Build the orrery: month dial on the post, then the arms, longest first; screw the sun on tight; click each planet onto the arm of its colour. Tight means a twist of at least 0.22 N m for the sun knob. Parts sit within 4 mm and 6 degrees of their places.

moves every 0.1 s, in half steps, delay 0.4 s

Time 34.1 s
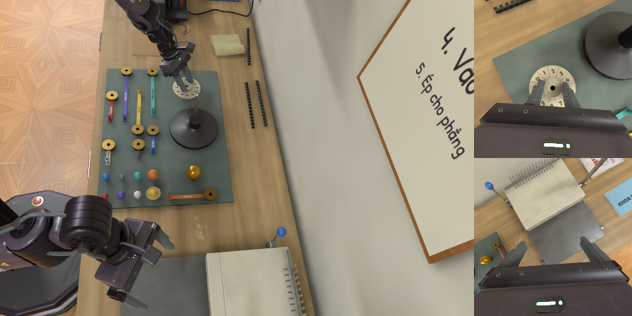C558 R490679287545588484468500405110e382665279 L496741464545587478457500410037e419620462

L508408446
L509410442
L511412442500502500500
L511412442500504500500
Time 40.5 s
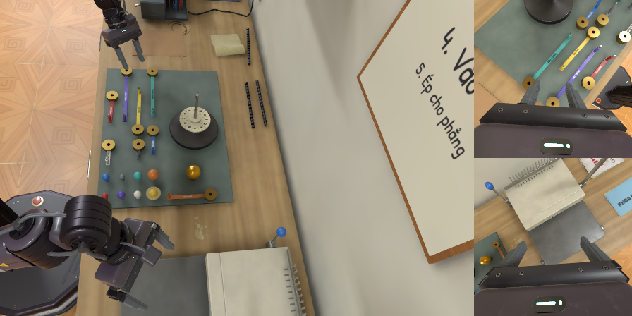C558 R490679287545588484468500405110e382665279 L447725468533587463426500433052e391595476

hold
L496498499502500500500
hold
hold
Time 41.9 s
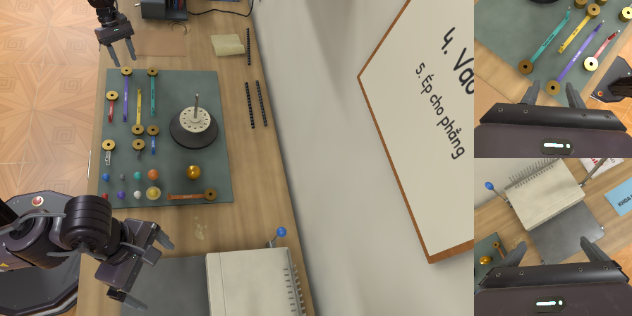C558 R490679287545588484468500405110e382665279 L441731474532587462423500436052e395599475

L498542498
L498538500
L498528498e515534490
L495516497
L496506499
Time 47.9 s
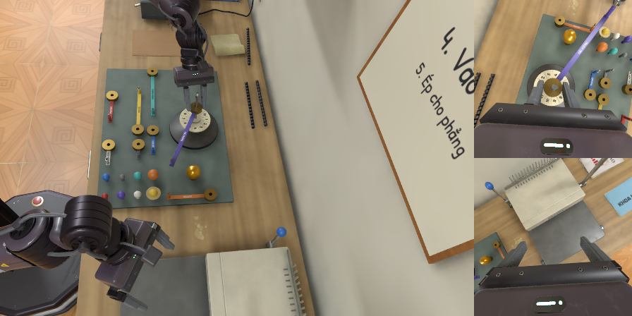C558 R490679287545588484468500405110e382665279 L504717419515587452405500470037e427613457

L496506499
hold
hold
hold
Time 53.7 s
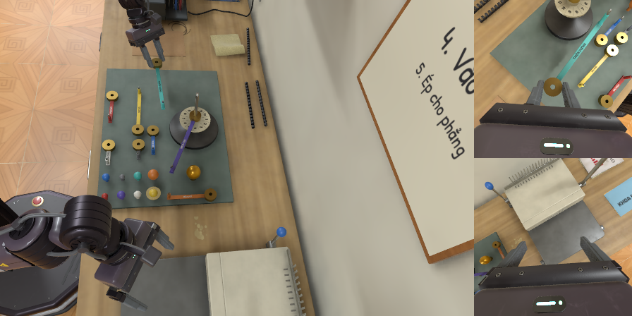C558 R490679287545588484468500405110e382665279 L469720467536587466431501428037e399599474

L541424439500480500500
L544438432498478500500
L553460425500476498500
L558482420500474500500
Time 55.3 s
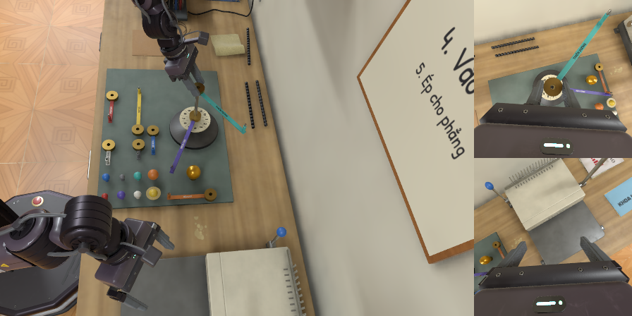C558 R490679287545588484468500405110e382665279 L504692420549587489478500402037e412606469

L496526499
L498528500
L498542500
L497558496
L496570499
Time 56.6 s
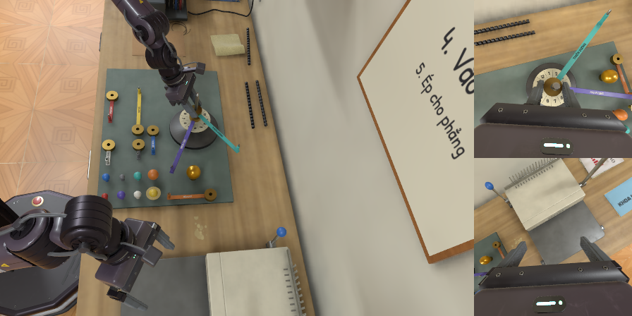C558 R490679287545588484468500405110e382665279 L504719420549586489478500402037e418616463

hold
L498498498
hold
hold
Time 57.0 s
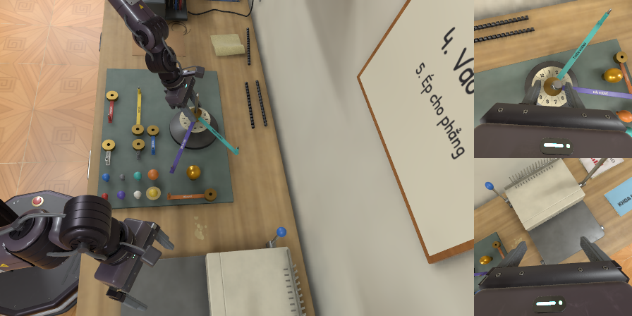C558 R490679287545588484468500405110e382665279 L504722420549586489478500402052e419617463

L496470499
L496444499500496500500
L490444498500484500500
L479462495502472500500
L477482495502464500500
L477498495500462500500
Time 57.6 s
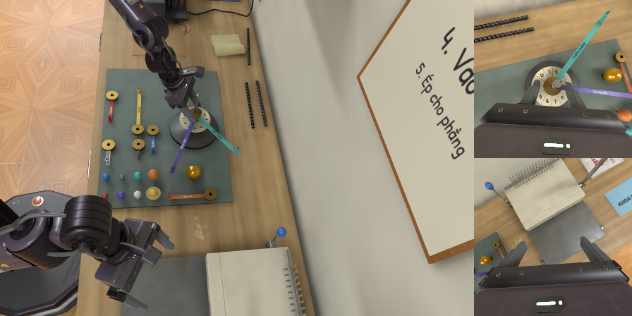C558 R490679287545588484468500405110e382665279 L504720419549587489478500402052e418616463

L477506495500462500500
L475506496500464500500
L475506496500464500500
L473506496500462500500
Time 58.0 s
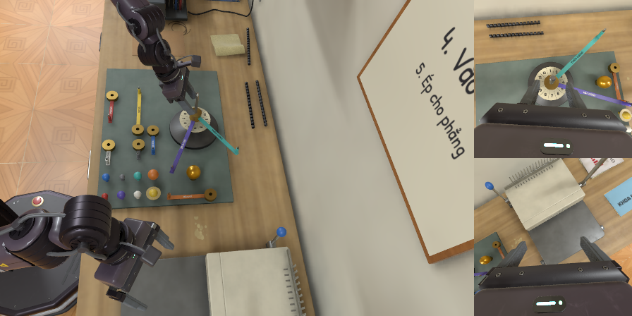C558 R490679287545588484468500405110e382665279 L501711419550587499497500400052e416613465

L475506494500462500500
L475504496502462500500
L475504496502462500500
L475506496500464500500
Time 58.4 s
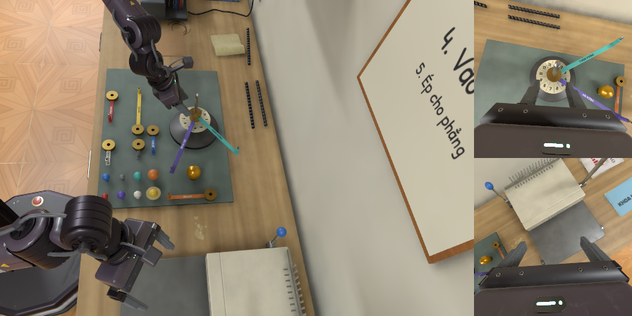C558 R490679287545588484468500405110e382665279 L496713419548587513525500403052e418616463

L475506496500464500500
L475506498500462500500
L475506496500462500500e526528460
L475506496502462500500
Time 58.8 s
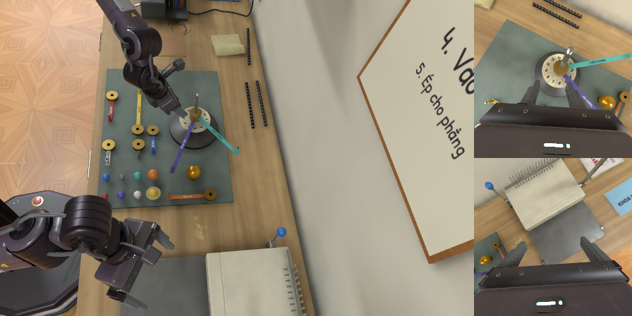C558 R490679287545588484468500405110e382665279 L491714418543586526552500415052e422621459

L477504495502462500500
L475506494500462502500e534506458
L475506494500464500500e554468459
L479504495500468500500e559452461
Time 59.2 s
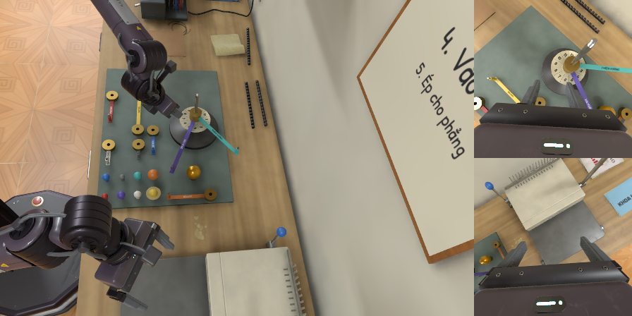C558 R490679287545588484468500405110e382665279 L486716417534587537574500433052e426627453

L479504497500466500500e550456460
L475504498500464500500e544464457
L475504498500462500500e536472458
L475504498500462500500e528480461
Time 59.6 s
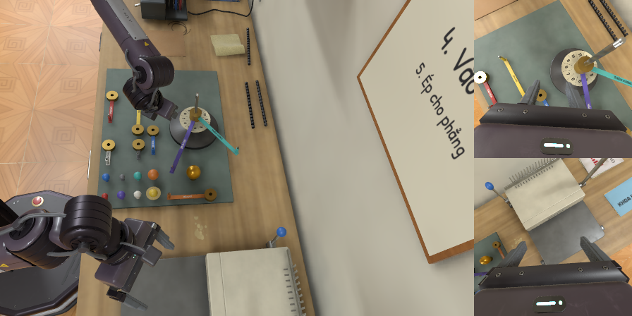C558 R490679287545588484468500405110e382665279 L481718416522587545590500456052e433627444

L475504496500462500500e523486464
L475504496500462500500e517492469
L475506496500464500500e514496474
L473506494500464500500e511496478
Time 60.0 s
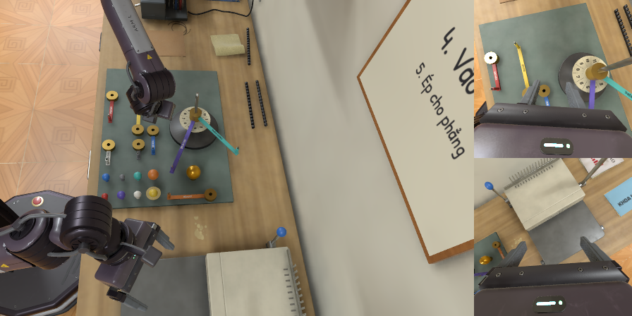C558 R490679287545588484468500405110e382665279 L476720416510587549598500481052e443619436

L473504496500462502500e509500478
L475504496500462502500e511492478
L475506496500464500500e511488480
L477506495500464500500e509488482
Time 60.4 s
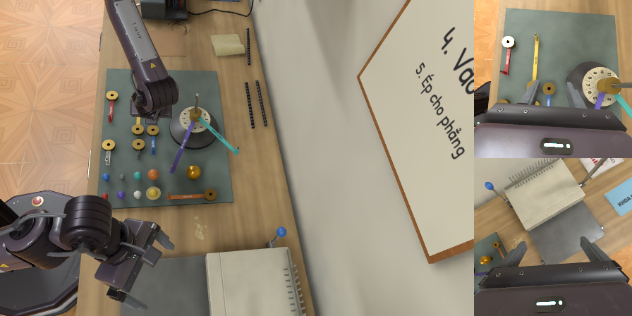C558 R490679287545588484468500405110e382665279 L471721415495587550599499510052e446616431

L475506496500462500500e504494489
L475506496500462500500e503496491
L475504498500464500500e503494493
L477504495500464498500e502494500
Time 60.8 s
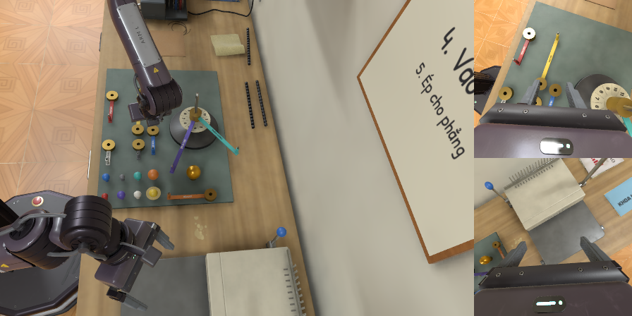C558 R490679287545588484468500405110e382665279 L466723415481586547592500538052e448614427

L477512495500468500500e500504498
L479520497500474500500e497516496
L486522498500482500500
L492524499498490500500
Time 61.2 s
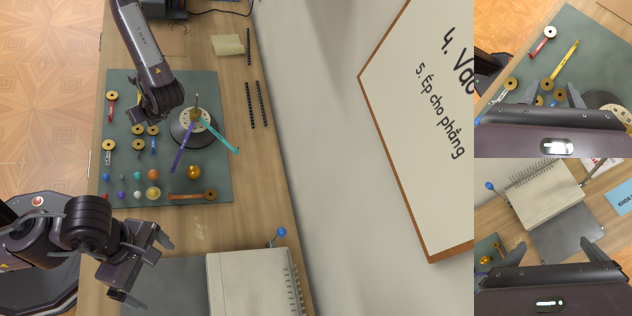C558 R490679287545588484468500405110e382665279 L461724414468586539578500563052e449612426

L496518499500496500500
hold
L496498499500500500500
hold
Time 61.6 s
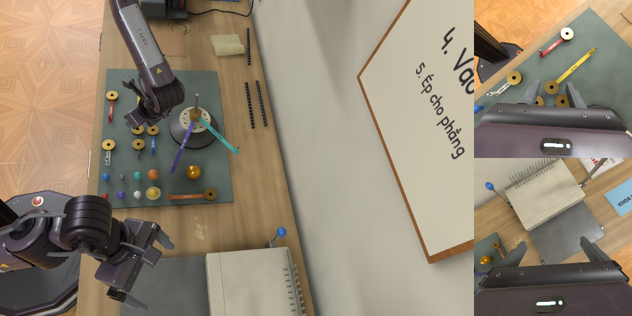C558 R490679287545588484468500405110e382665279 L457728414461586532563499578052e448614427

hold
hold
L498518498
L498536498
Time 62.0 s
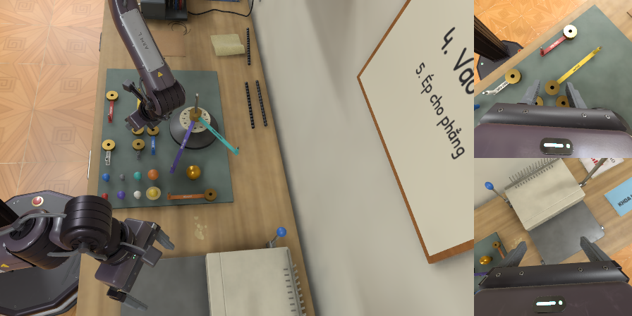C558 R490679287545588484468500405110e382665279 L457731413460586531561500579052e448616426

L496540499
L496536499
L498528500
L498518498
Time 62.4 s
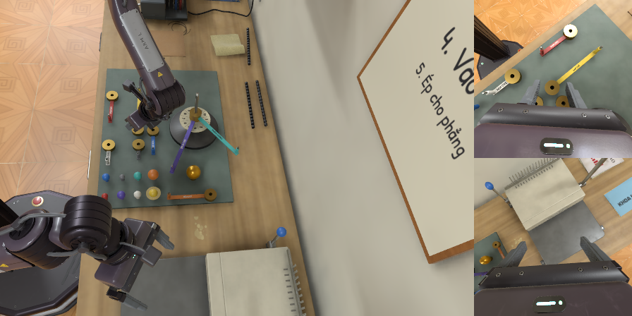C558 R490679287545588484468500405110e382665279 L457733413460586531562500579052e448617425

hold
L498500498
L500498500500500498472
hold
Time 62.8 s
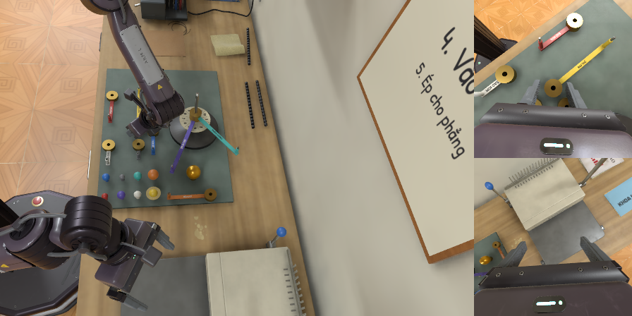C558 R490679287545588484468500405110e382665279 L457741413460586531562500579052e447623420

hold
hold
hold
hold
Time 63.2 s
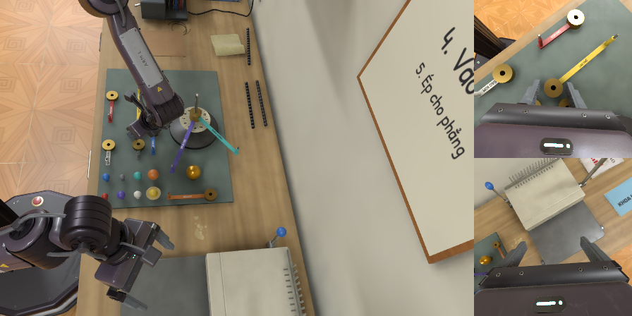C558 R490679287545588484468500405110e382665279 L457742413461587531562500579052e447624420

hold
hold
hold
hold
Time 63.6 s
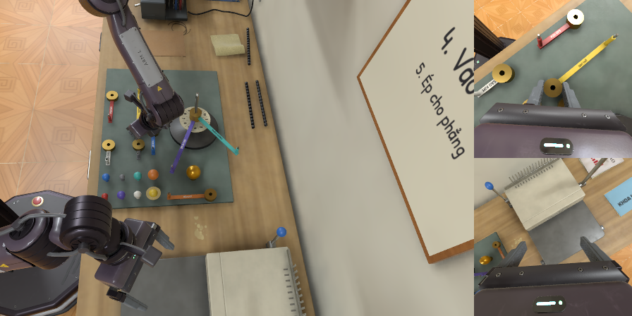C558 R490679287545588484468500405110e382665279 L457742414461587531562500579036e447624420

L498470498500502500500
L500442500500506500500
L506432501500518500500e512450514
L512434502500530502500
L518442501502536502500
L518452501502538500500
L518456501500538500500
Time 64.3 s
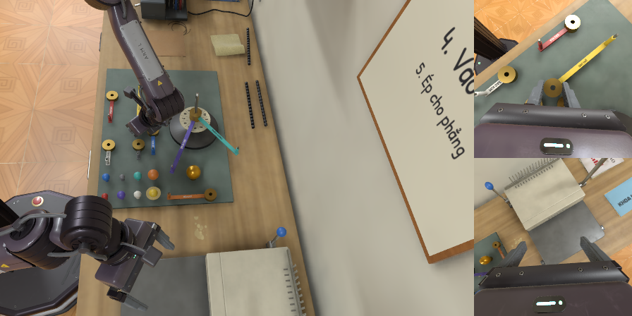C558 R490679287545588484468500405110e382665279 L458736413462587531563500577036e448620424

L519456503500536500500
L519456503500536500500
L518456501500538500500
L518456501502538500500
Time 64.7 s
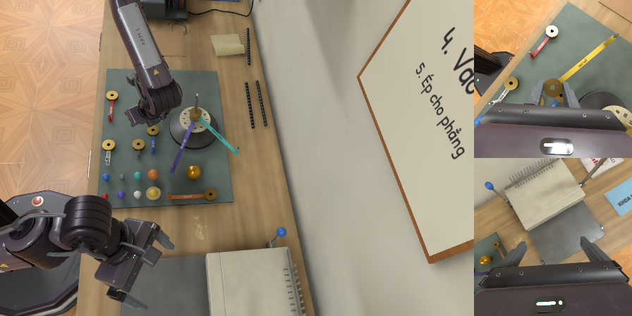C558 R490679287545588484468500405110e382665279 L462724414471587541581500558036e450610425

L518454501502538500500
L518454501500536500500e501462504
L518456501500536500500
L519456503500538500500
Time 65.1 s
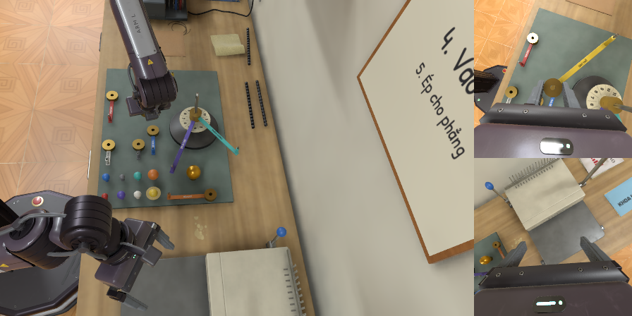C558 R490679287545588484468500405110e382665279 L466714415484587547594500533036e450603426

L519456503500538500500
L518456501502536500500
L518458501502536500500
L518462501500538500500
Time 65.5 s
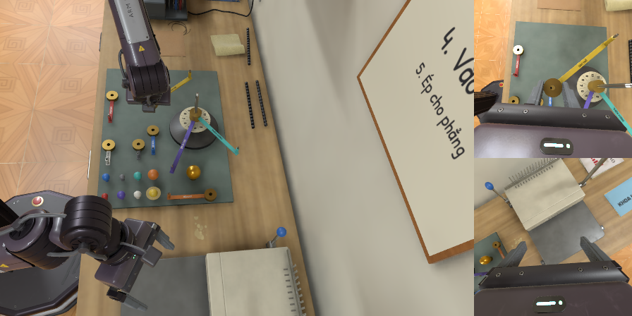C558 R490679287545588484468500405110e382664279 L471705415498587550600500504036e450594428

L518470501500538500500
L518482501500536498500e487480518
L518492501500536498500
L518494501500538500500e483506531
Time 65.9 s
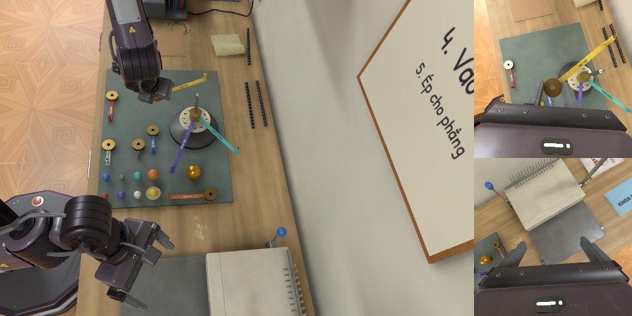C558 R490679287545588484468500405110e382664279 L476696416512586549597500476036e448587433

L518496501500538500500e475522546
L519496503500538500500e470530551
L518496501500538498500e466534552
L518496501500538498500e461530551
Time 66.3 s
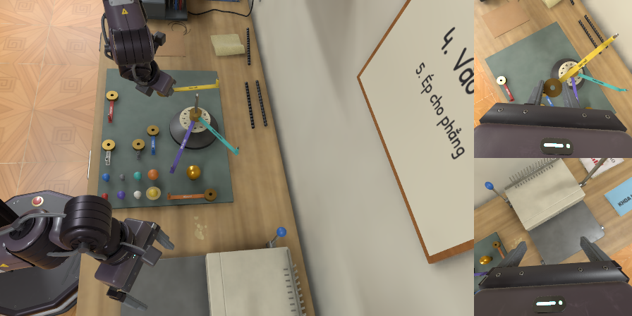C558 R490679287545588484468500405110e382665279 L481692416526587543586500449036e444583438

L518496501500536500500e461530547
L518494501500536500500e460524543
L518496501500538498500e456520541
L518496499500540498500e455518537
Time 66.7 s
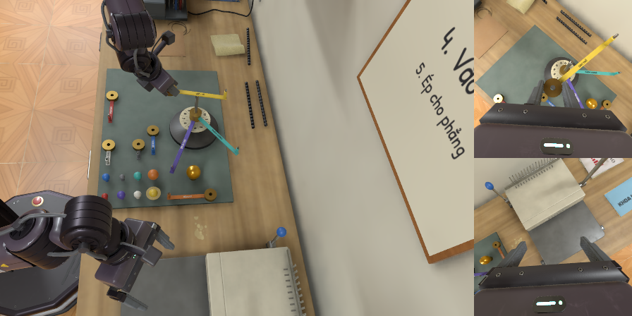C558 R490679287545588484468500405110e382665279 L485691417537587534567500426036e437589450

L518494501500538500500
L518496501500538500500
L518496501500538500500
L518496501500538500500
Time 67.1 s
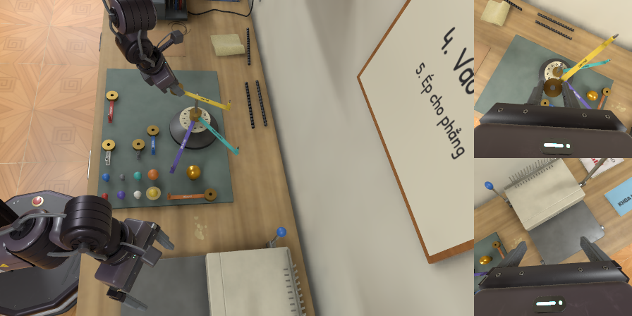C558 R490679287545588484468500405110e382665279 L490691418545587522544500410036e427594460

L518494501500538500500
L518494501500538498500
L518494501500538498500
L518496501500538500500
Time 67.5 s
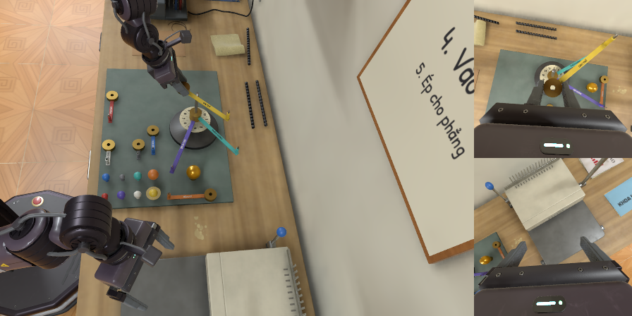C558 R490679287545588484468500405110e382665279 L495691418549587508516500401036e419596466

L518496499500536500500
L514500500500532500500
L510502500500526500500
L506504499500518500500
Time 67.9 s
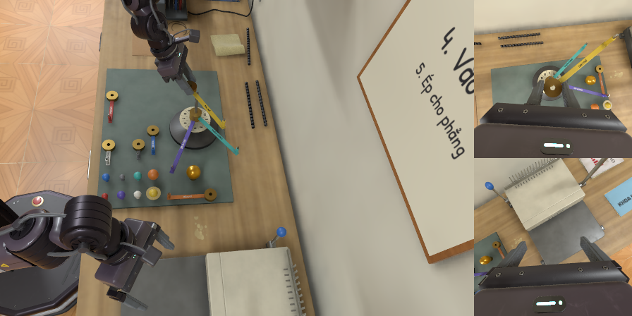C558 R490679287545588484468500405110e382665279 L500690419550587494487500401036e414596469

L502506500500510498500
hold
L498498498500502500500
L498496498
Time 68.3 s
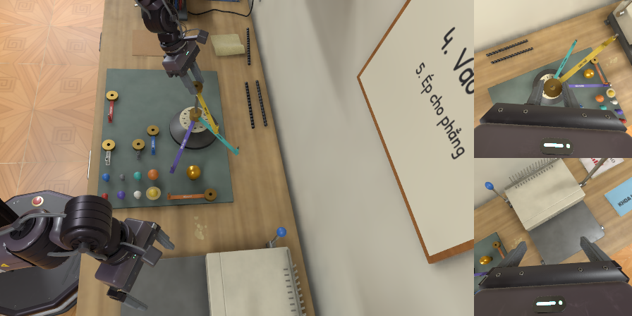C558 R490679287545588484468500405110e382665279 L504691419546587482463500407036e414596469

hold
L498500498
L498508498
L498518498
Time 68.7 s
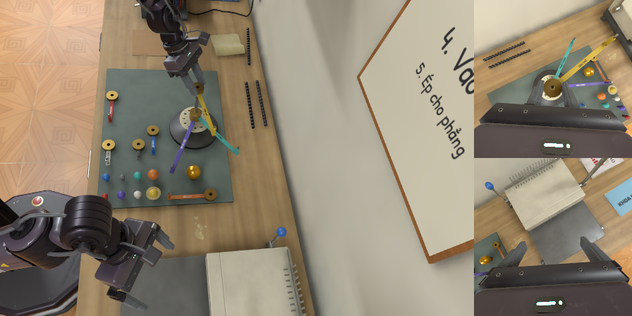C558 R490679287545588484468500405110e382665279 L504692419546587479458500409036e415597468

L498522498
L498524498
L496536499
L496548499
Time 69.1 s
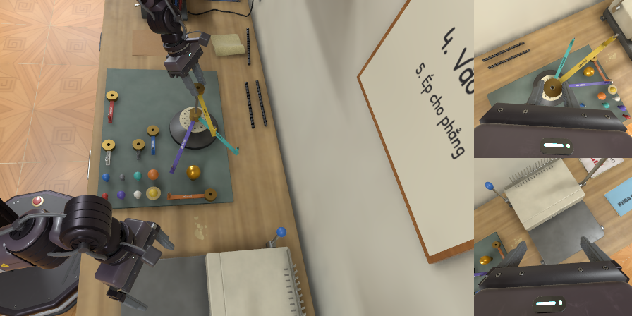C558 R490679287545588484468500405110e382665279 L505693419545587479458500409036e415597468

L498560498
L498564498e527530480
L496554499e522532482
L496540499
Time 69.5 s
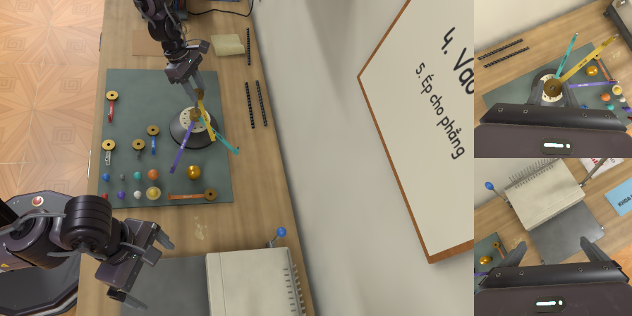C558 R490679287545588484468500405110e382665279 L505700419545587479458500409036e418598466

L498524498
L496514499500500500516
L498506498
hold
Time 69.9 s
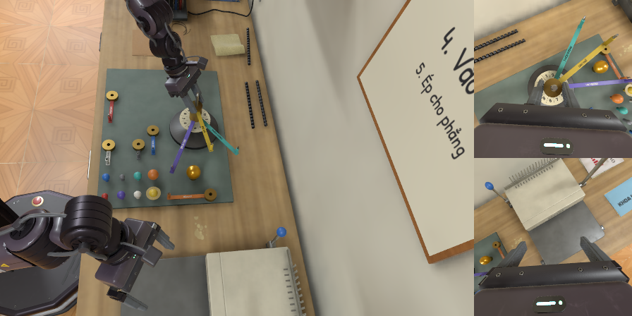C558 R490679287545588484468500405110e382665279 L505714419545587479458500409036e423604463

hold
hold
hold
hold
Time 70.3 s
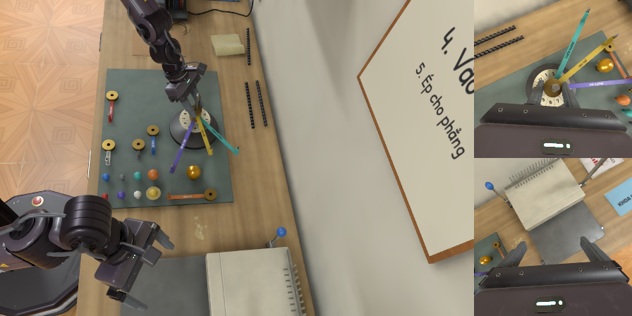C558 R490679287545588484468500405110e382665279 L505718419546586479458500409036e425605461

hold
hold
hold
hold
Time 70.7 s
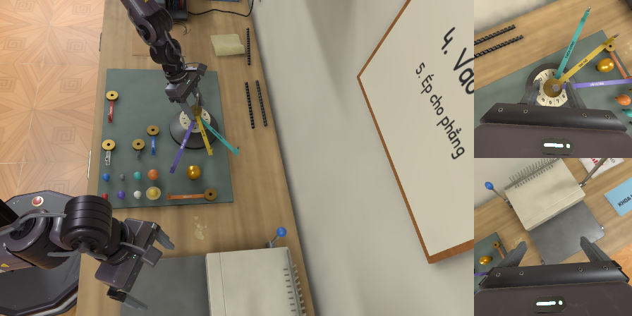C558 R490679287545588484468500405110e382665279 L505719419545587479458500409052e425606461

hold
L498470498
L497438494
L500412490
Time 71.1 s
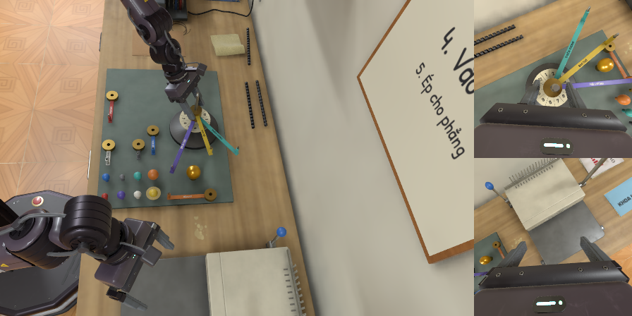C558 R490679287545588484468500405110e382665279 L505718419545587479458500409052e425605461

L501400484
L507406465
L511430444
L520474420
